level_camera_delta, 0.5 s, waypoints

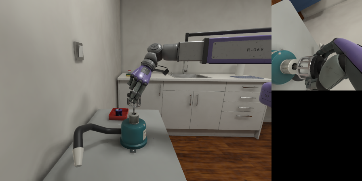R -4 156 529, -46 89 6, -14 0 -99, 51, tips 15 13 122, 24 80 123, 6 79 123, -8 28 64, -17 31 56. Base. Camera 361, 0 23 97, 100 -1 0

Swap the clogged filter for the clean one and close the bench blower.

R500528499500500500485t501518497i499491499m500490498r500500499l500500501 B500500500
